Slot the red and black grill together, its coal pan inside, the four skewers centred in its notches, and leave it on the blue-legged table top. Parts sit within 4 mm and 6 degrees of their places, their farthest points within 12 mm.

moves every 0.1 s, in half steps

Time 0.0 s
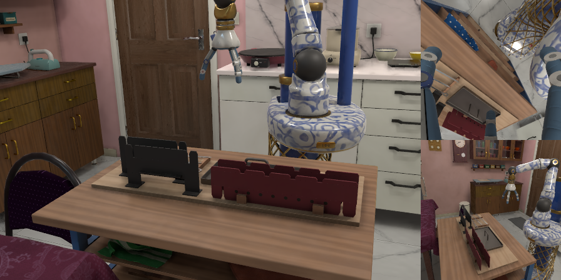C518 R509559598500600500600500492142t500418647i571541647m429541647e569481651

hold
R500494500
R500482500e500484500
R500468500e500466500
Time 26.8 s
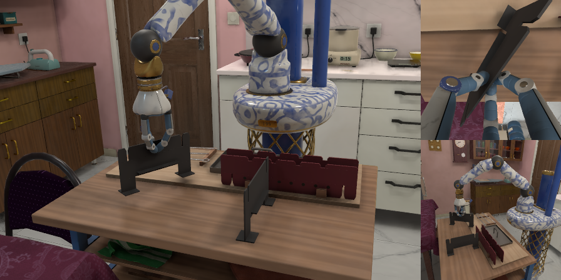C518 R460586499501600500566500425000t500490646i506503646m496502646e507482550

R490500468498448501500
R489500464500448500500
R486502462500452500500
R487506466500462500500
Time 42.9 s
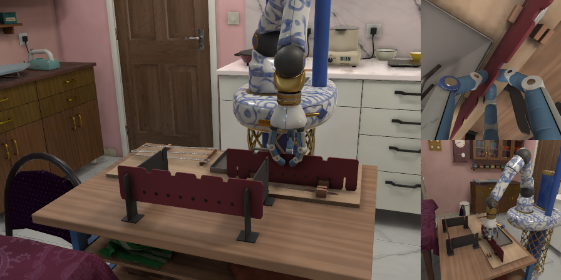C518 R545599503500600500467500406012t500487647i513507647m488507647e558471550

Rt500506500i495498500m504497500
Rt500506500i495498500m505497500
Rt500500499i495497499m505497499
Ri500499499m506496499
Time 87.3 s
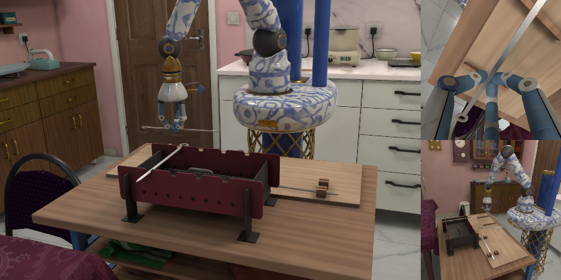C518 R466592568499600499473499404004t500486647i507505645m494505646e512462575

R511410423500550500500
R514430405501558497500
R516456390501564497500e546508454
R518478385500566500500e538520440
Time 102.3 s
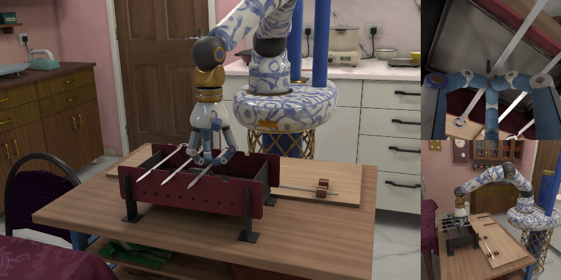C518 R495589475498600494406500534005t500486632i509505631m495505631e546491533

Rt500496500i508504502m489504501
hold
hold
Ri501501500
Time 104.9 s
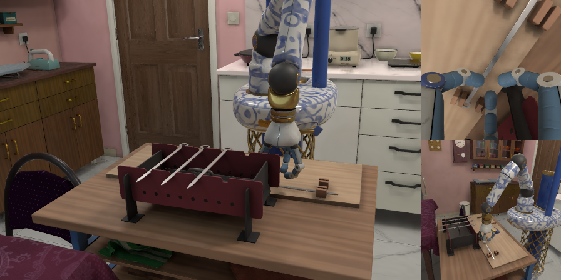C518 R540609498500600500461500408022t500481632i516510633m483509632e557479542

hold
R500502500
hold
hold
R502508499
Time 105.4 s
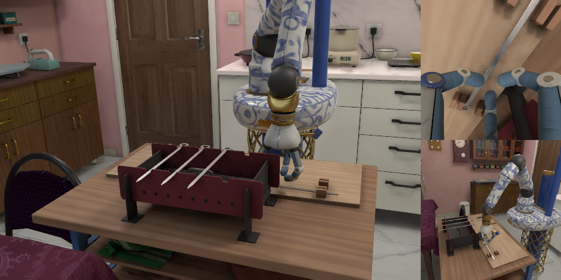C518 R540610498500600500461500408022t500481632i516510633m483509632e556480541

R506520498
R505526496
R502526499
R498522501
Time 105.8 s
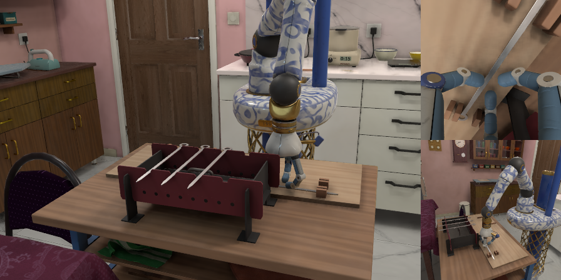C518 R541615497500600500461500408022t500481632i516510633m483509632e556483539

R498518501
hold
R500502500
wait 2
Rt500505500i496498500m504498500
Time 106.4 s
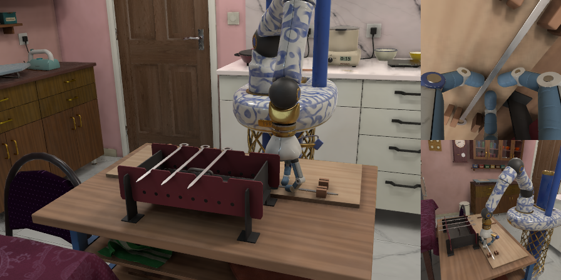C518 R541617497500600500461500408021t500481632i516510632m483509632e556485537

hold
hold
Rt500504500i496498500m504498500
Ri496498500m504498500
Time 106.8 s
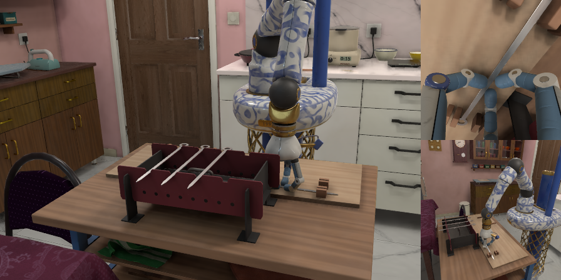C518 R541617497500600500461500408012t500486632i513508632m487507632e556485537

Rt500499500i496498500
Rt500498500i501500500m504497500
Rm504497500
Rt500501500i500499500m500499500
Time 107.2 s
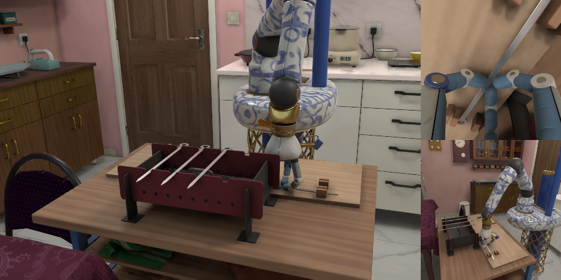C518 R541617497500600500461500408010t500485632i511507632m491506633e556485538

Rt500503499i496497498m502499498
Rt500504498i495497497m502498497
hold
R500490500i498497498
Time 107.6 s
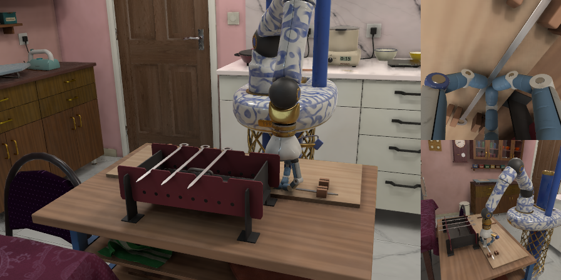C518 R541617497500600500461500408007t500486632i508506631m492506632e556485537

R500470500i499497499m501497499
R497442499500504500500i498497499m502498499
R494412495500506500500e518452543
R489396491500522500500
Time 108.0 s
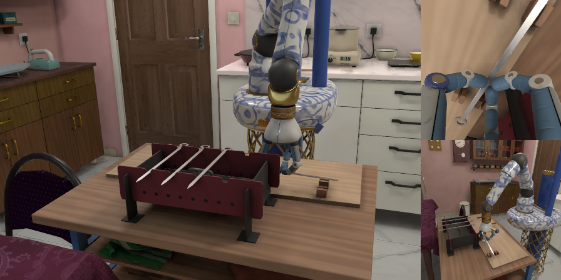C518 R540603497500600499458500409006t500486632i508506631m492506631e558478543

R483394486500546500500
R477406480500562500500
R471420476503568501500
R465438469503570501500
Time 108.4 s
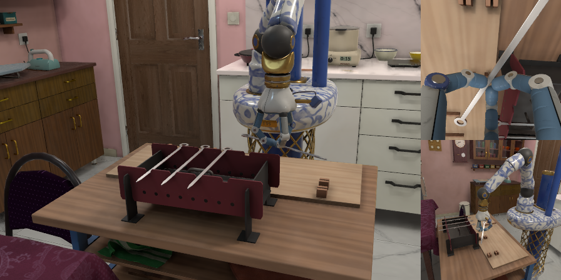C518 R536586493500600500427500431006t500486632i508506632m493506631e561471551

R459452465500570500500
R454466460500570500500
R451480457500568500500
R448492454500568500500
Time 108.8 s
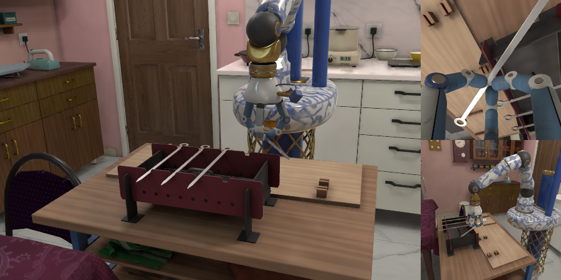C518 R526578484500600500402500481006t500486632i508506632m493506631e560474547

R443500451500568500500
R439508448501568502500
R436516445499562503500
R444524450498548501500
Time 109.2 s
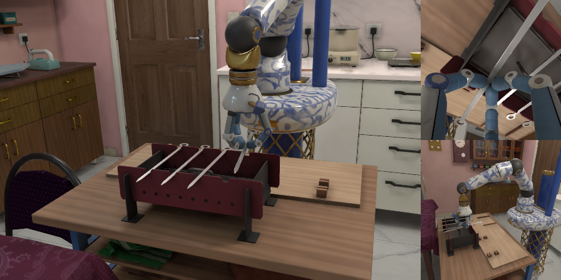C518 R513580473500600501404499527006t500486632i508506632m493506631e556486537

R463528468498528501500
R483524485498512501500
R494512495
hold
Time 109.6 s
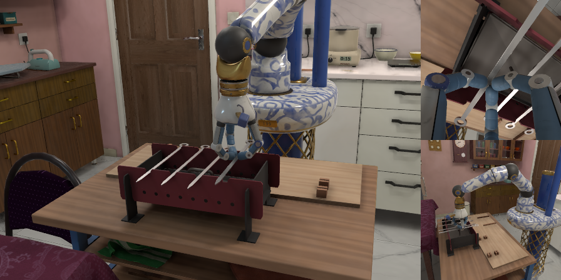C518 R509584470500600501406500535006t500486632i508506632m493506631e552492532

R500500500
hold
R500506500498500501500e508504498
R500518500496500501500
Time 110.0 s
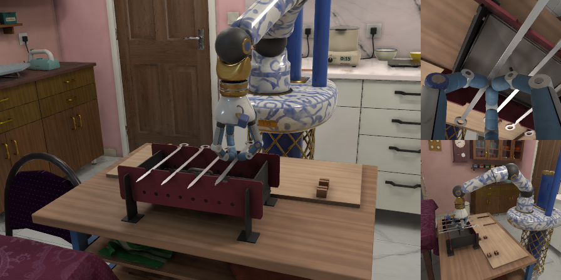C518 R509585470500600500406500535006t500486632i508506632m493506631e552492532

R502526499494498502500
R503524501
R501516502
hold
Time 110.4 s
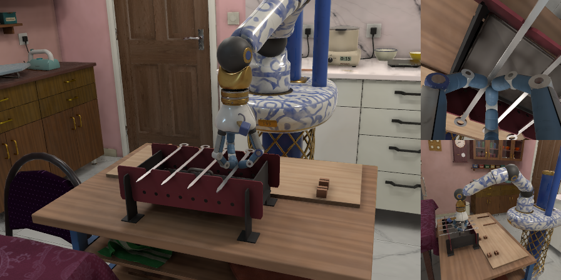C518 R510589470499600498406500534006t500486632i508506632m493506632e553493532

hold
hold
Rt500501499i499499499m501499499
Rt500500501i499500500m501500500
Rt500499500i501501500m499501500
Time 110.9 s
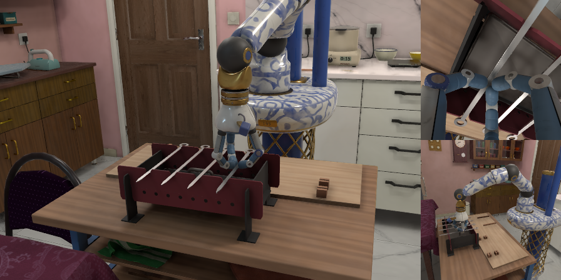C518 R510590470499600497406500534006t500486632i507506632m493506632e553493532

Rt500498500i502501500m498501500
Rt500497500i503501500m497501500
Rt500494500i508504500m492504500
Rt500489501i512506501m488506501
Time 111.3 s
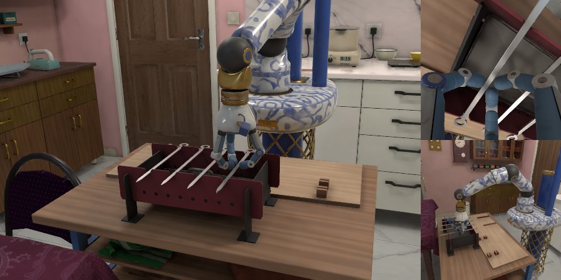C518 R510590470499600498406500534016t500481632i512509632m488509632e553493532

Rt500485502i515508501m485507501
Rt500490501
Ri507503500
hold
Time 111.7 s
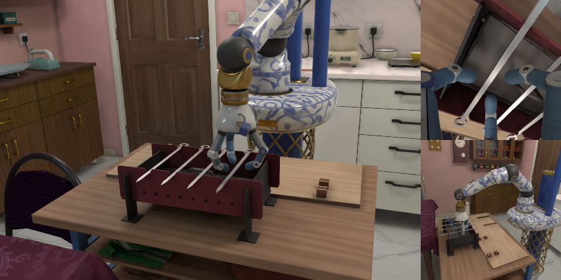C518 R510590470499600498406500534043t500469633i525515632m475514633e553493532

Rt500500499
R500490500
R500474500
R499448503
R500424506
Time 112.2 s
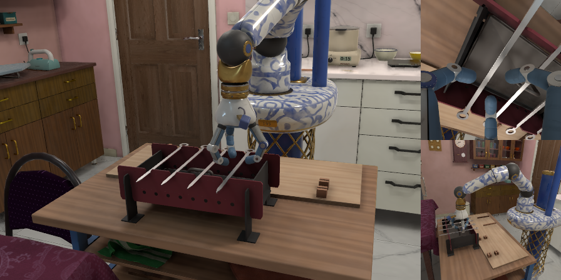C518 R510586470499600497406500534043t500470633i526515632m475515633e553491533

R505410522
R513410546
R518428570
R523452585e531436564
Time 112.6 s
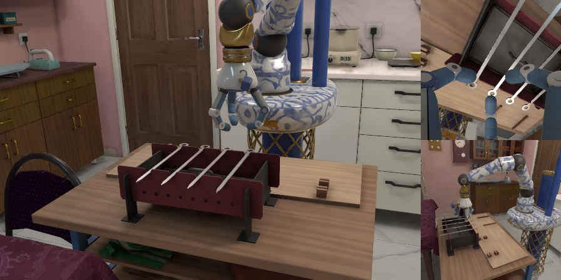C518 R512567478499600497406500534043t500470633i526515632m475515633e556477543

R521476579
R517492560
R508498537
R503500516
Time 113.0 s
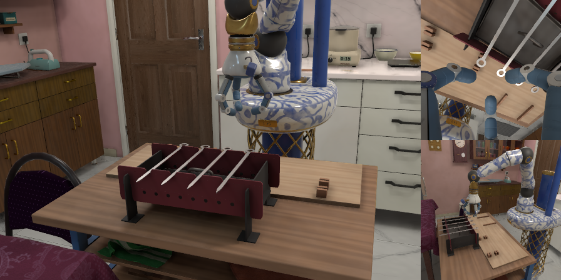C518 R515564491499600497406500534043t500470633i526515632m475515633e560469553

hold
hold
hold
hold
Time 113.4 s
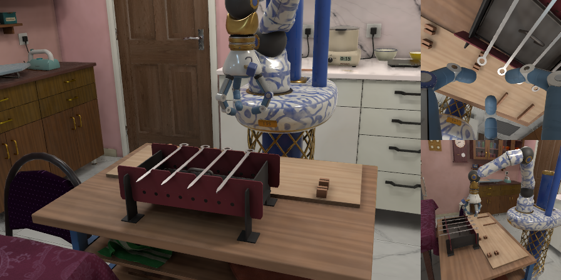C518 R515564492499600497406500534043t500470633i526515632m475515633e560469553

hold
hold
hold
hold
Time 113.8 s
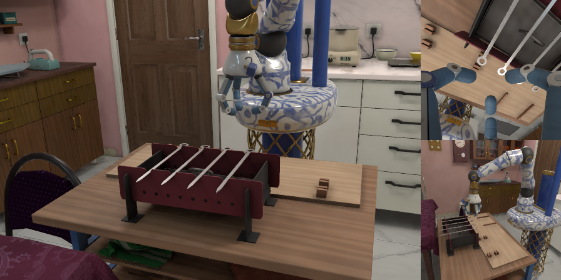C518 R515564492499600498406500534043t500470633i526515632m475515633e561469553

hold
hold
hold
hold
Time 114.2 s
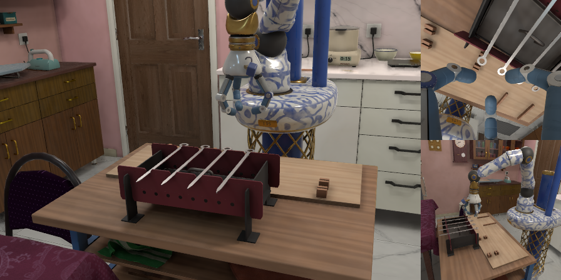C518 R515564492499600498406500534043t500470633i526515632m475515633e561469553

done
